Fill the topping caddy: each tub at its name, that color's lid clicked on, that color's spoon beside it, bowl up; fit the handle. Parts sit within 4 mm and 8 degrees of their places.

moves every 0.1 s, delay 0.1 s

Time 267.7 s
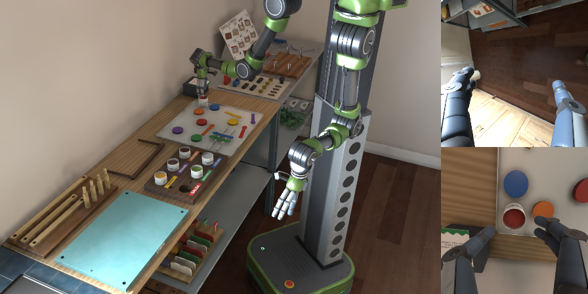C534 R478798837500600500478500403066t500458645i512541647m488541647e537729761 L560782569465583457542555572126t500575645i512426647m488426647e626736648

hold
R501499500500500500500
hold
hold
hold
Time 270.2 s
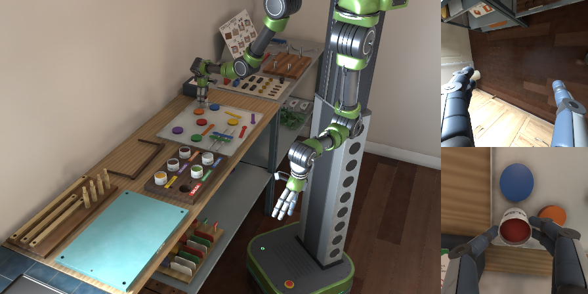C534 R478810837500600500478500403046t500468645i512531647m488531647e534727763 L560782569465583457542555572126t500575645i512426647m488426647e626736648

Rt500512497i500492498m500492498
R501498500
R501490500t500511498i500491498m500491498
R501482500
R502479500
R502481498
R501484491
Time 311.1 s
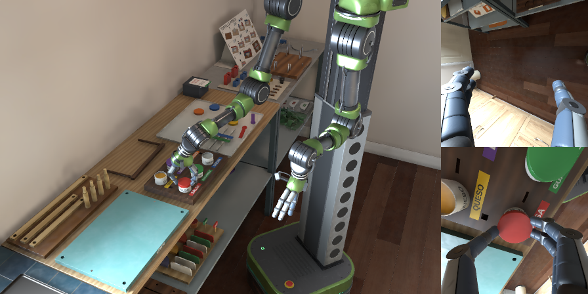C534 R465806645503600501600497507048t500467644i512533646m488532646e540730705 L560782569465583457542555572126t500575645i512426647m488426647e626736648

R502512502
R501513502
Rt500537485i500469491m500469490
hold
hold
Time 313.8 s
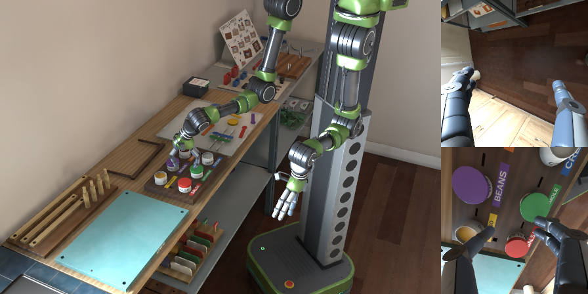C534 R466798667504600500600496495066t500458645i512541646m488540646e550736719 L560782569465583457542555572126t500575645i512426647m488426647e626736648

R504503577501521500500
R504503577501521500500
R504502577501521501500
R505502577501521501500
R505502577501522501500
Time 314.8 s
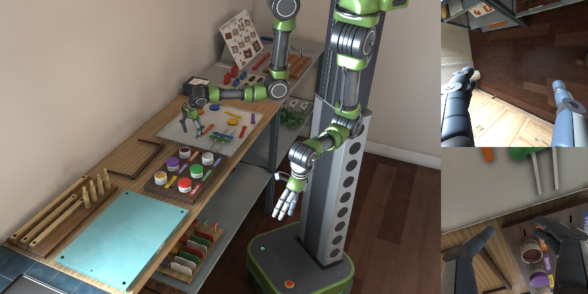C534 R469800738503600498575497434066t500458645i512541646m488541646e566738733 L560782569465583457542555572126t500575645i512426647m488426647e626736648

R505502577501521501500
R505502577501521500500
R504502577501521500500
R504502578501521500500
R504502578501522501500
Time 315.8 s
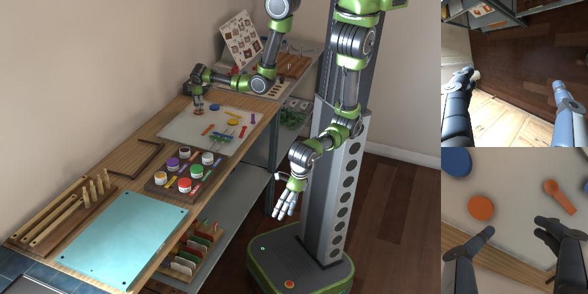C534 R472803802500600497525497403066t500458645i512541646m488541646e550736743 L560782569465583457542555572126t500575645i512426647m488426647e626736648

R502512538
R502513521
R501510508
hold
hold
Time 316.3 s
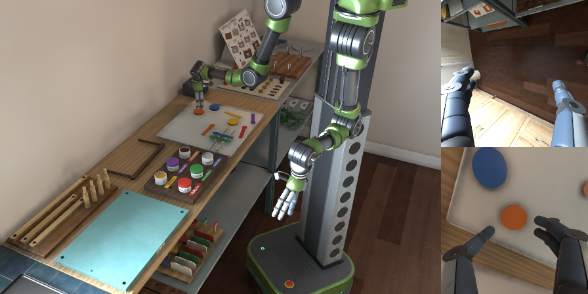C534 R472808818500600497519497402066t500458645i512541646m488541646e543733751 L560782569465583457542555572126t500575645i512426647m488426647e626736648

hold
hold
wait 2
R502498499
hold
hold
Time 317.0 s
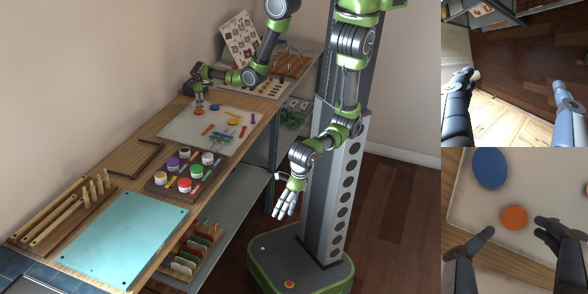C534 R472809818500600498519498402066t500458645i512541646m488541646e543733751 L560782569465583457542555572126t500575645i512426647m488426647e626736648

hold
R502508499
R502517499
R501522499
R501521500t500504500i500496500m500496500
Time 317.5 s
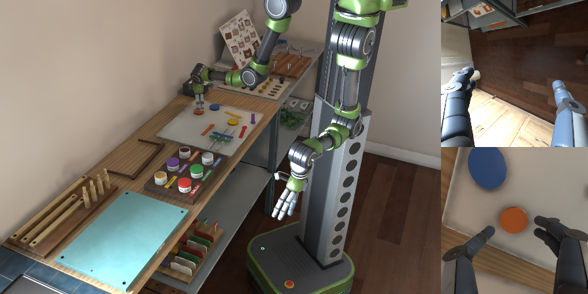C534 R473813818500600498519498402066t500458645i512541646m488541646e542733752 L560782569465583457542555572126t500575645i512426647m488426647e626736648

R501517500t500505500i500495500m500495500
R501514500t500505500m500495500
R502508499t500505500i500495500m500495500
Rt500505500i500495500m500495500
Rt500505500m500495500
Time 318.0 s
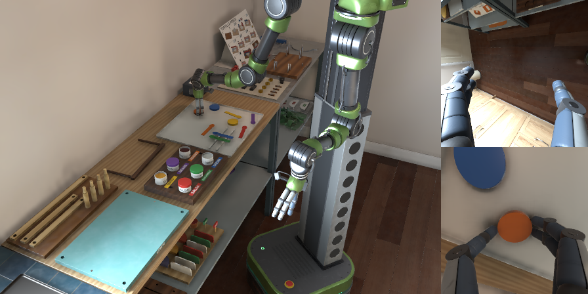C534 R473818818500600498519498402055t500463645i512535646m488535646e540732753 L560782569465583457542555572126t500575645i512426647m488426647e626736648

Rt500501500i500500501m500499500
Rt500510498i500494499m500494499
Rt500519495i500487497m500487497
Rt500525493i500481496m500481496
Ri500482496
Rt500524494i500480496m500480496
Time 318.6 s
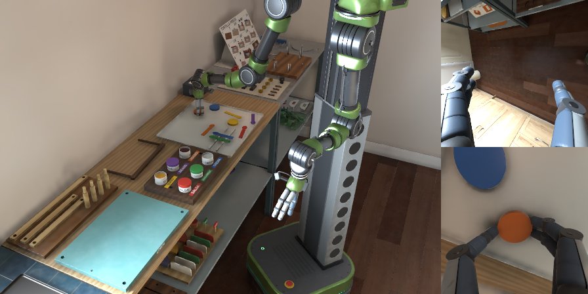C534 R473819818500600498519498402050t500466644i512533646m488533646e540732753 L560782569465583457542555572126t500575645i512426647m488426647e626736648

R501499499
R501492499
R501484500
R501480500
R502481498
R501483491500499500500
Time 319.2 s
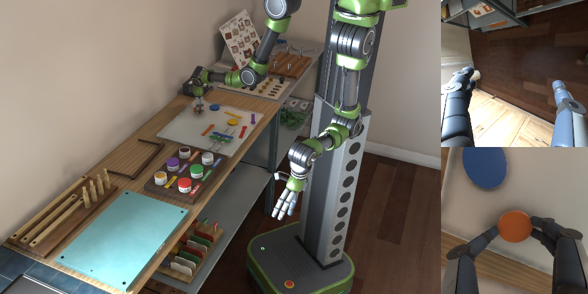C534 R473814818500600498519498402050t500467644i512533646m488533646e541733752 L560782569465583457542555572126t500575645i512426647m488426647e626736648

R499483481500498500500
R497484462500494501500
R496485445499489502500
R495486431499484503500
R495487424499480504500
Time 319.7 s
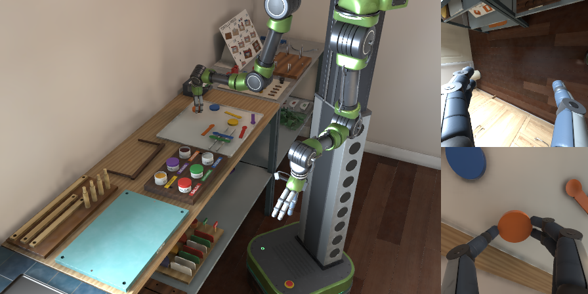C534 R471807801499600498530498405050t500467644i512533646m488533647e551736742 L560782569465583457542555572126t500575645i512426647m488426647e626736648

R495488421499478505500
R494488421499477505500
R494488421500477505500
R493489421500477505500
R493489421500476505500
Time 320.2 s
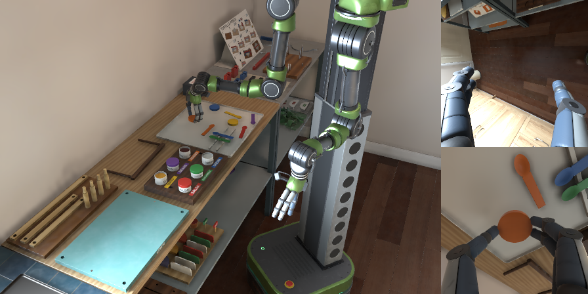C534 R468802769494600497558501418050t500467644i512533646m488533647e563738734 L560782569465583457542555572126t500575645i512426647m488426647e626736648

R493489421500476505500
R493488421500477505500
R494489421500477505500
R493489421501478506500
R493490423501479505500
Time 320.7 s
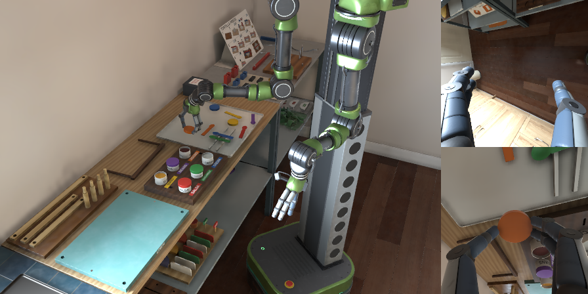C534 R465797735488599495582507443050t500467644i512533646m488533647e572738733 L560782569465583457542555572126t500575645i512426647m488426647e626736648

R493494430500484504500
R494498441500489503500
R496506459
R498510477499497501500
R500509491
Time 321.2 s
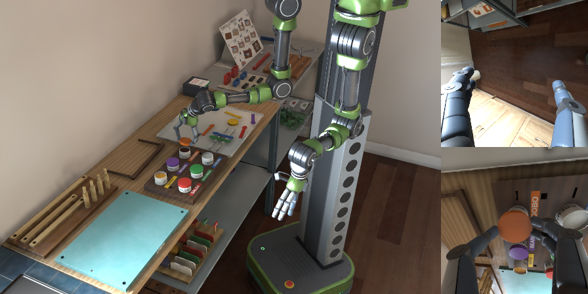C534 R462797708484599494591513460050t500467644i512533646m488533647e568738733 L560782569465583457542555572126t500575645i512426647m488426647e626736648

R501505498
hold
hold
hold
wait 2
R501501500500500502500t500533488i500472491m500472491
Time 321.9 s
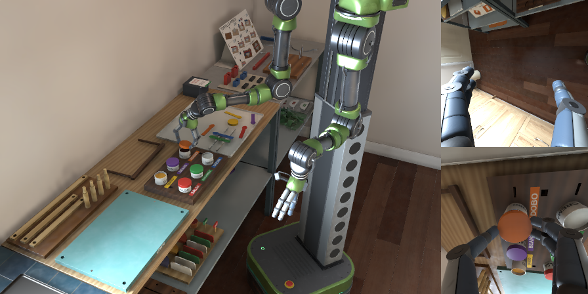C534 R462798707484598493591512461050t500467644i512533646m488533647e568738733 L560782569465583457542555572126t500575645i512426647m488426647e626736648

R502504500499500505500t500536486i500468490m500469490
R502506500t500537485i500467489m500468489
R502507501499500503500
R501506500499500502500
R501507500
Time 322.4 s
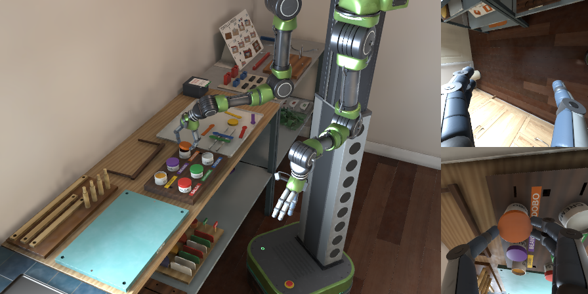C534 R462800707480598493591516461049t500467644i512533646m488533646e570738734 L560782569465583457542555572126t500575645i512426647m488426647e626736648

R500506500
R500506501
R499504500
R498502500500500500500
R497500499500500498500
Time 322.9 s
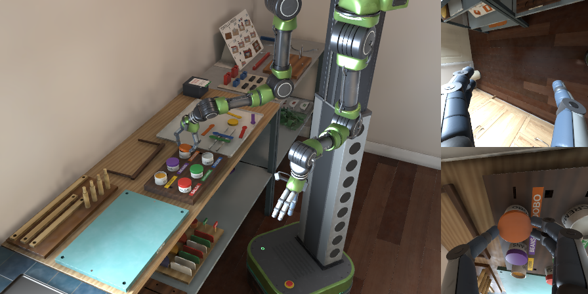C534 R462803707479597492590516461049t500467644i512533646m488533646e570738734 L560782569465583457542555572126t500575645i512426647m488426647e626736648

R496500499501500496500
R496501499502500492500
R496502500504500487500
R496503500504500484500
R497503500504500483500
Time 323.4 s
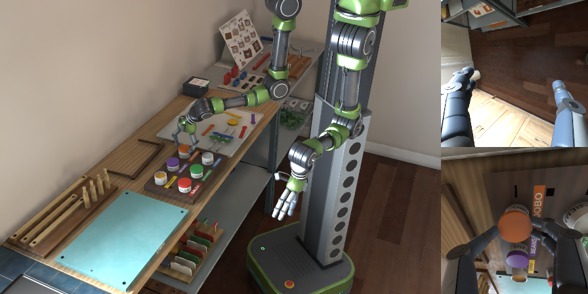C534 R461804707487599494591510461049t500467644i512533646m488533646e564738732 L560782569465583457542555572126t500575645i512426647m488426647e626736648

R499502500
R501501500501500494500
R503503501
R502506501
R502509501
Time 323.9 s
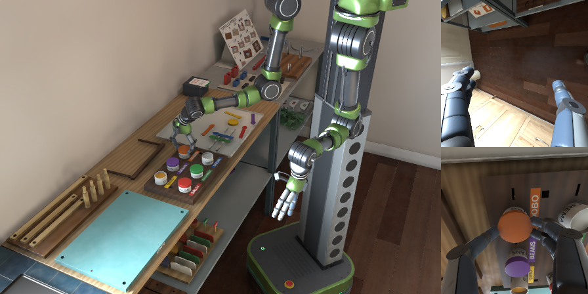C534 R460805707503600498592496461049t500467644i512533646m488533646e556738729 L560782569465583457542555572126t500575645i512426647m488426647e626736648

R502511501
R502512501
R502514501t500537484i500469490m500469490
hold
hold
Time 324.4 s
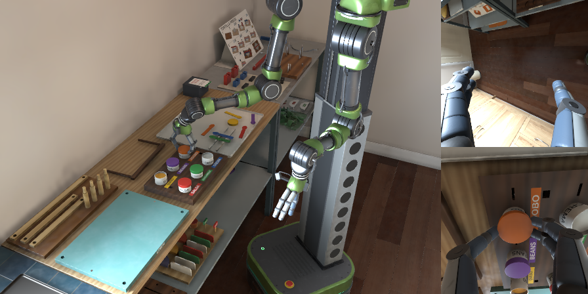C534 R460807706502600498592497461048t500468644i512533646m488532646e555737729 L561782569465583457542555572126t500575645i512426647m488426647e626736648

hold
hold
R502503500t500528491i500475494m500476494
R501498500t500510498i500491499m500491499
R500497500t500499500i500501500m500501500
Rt500498500i500502500m500502500
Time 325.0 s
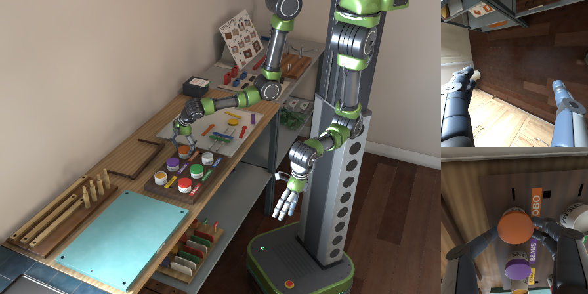C534 R460807707503600498592496461049t500468644i512534646m488533646e555738729 L560782569465583457542555572126t500575645i512426647m488426647e626737648

Rt500498500i500503500m500503500
Rt500497500i500503500m500503500
Rt500497500
Ri500502500
Rt500497501i500501500
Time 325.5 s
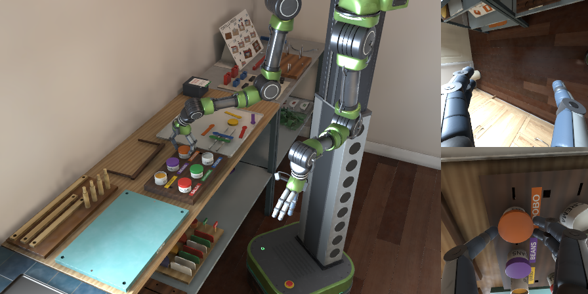C534 R460806706503600498592496461059t500463644i512540646m488538646e555738729 L560782569465583457542555572126t500575645i512426647m488426647e626736648

Rt500497501m500501500
Rt500497501
R501498501t500497501i500501500m500503500
R501491501
R501483501t500498501
R501481500
R502483502
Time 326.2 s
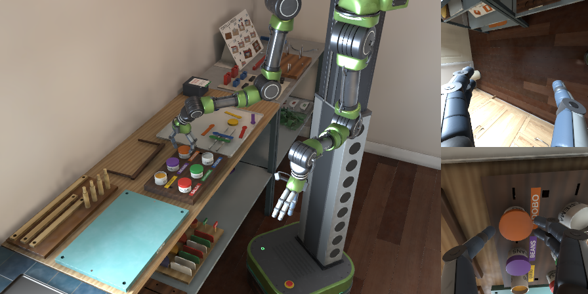C534 R460804707503600498592496461065t500459645i512540646m488541646e556738729 L560782569465583457542555572126t500575645i512426647m488426647e626736648

R504487510
R507489522500502500500
R512493541500505500500
R517496557500509500500
R520500569501513500500
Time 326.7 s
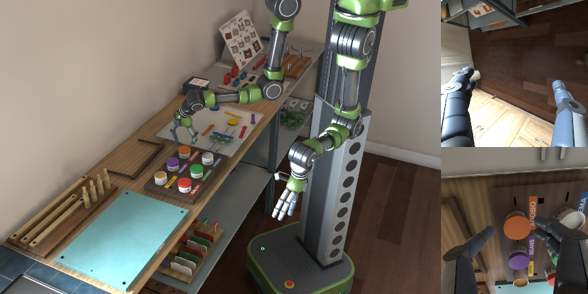C534 R462798713503600498591496459066t500458646i512540646m488541646e559738731 L560782569465583457542555572126t500575645i512426647m488426647e626736648

R522502574501516500500
R523504577501518500500
R523504577501518500500
R522504578501518500500
R522504578501519500500
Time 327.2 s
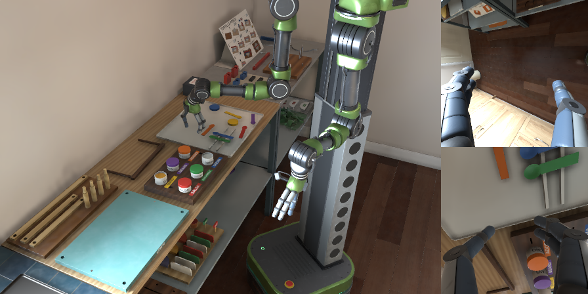C534 R471799748502600497578496437066t500458646i512540646m488541646e570738732 L560782569465583457542555572126t500575645i512426647m488426647e626736648

R523504578501519500500
R523504578502519500500
R523503578502518500500
R523503578502518500500
R522504578501519500500
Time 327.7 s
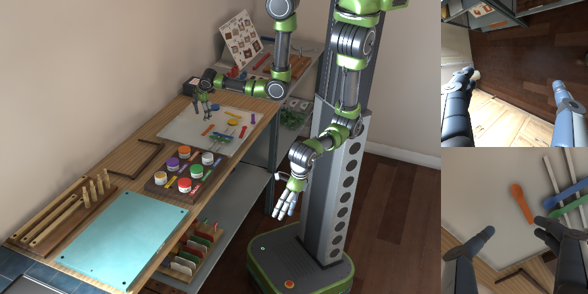C534 R480801779501600497559497419066t500458646i512540646m488541646e568738732 L560782569465583457542555572126t500575645i512426647m488426647e626736648

R522504578501519500500
R522504579501518500500
R522504577502517500500
R520506571502513500500
R518509560501509499500
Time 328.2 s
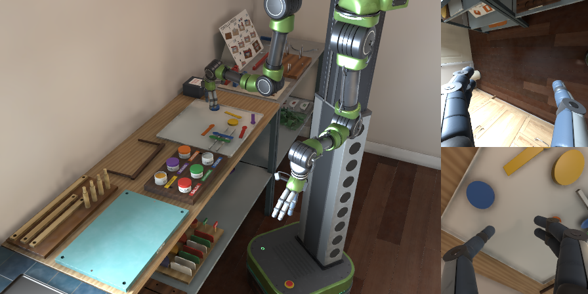C534 R489803813500600497535497406066t500458646i512540646m488541646e559738740 L560782569465583457542555572126t500575645i512426647m488426647e626736648

R512513541
R507514523
R504511509501500500500
hold
hold
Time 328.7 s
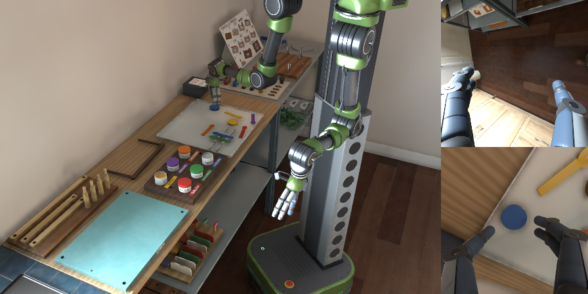C534 R494808830501600497528497404066t500458646i512540646m488541646e553736749 L560782569465583457542555572126t500575645i512426647m488426647e626736648

hold
R500499500
hold
hold
hold
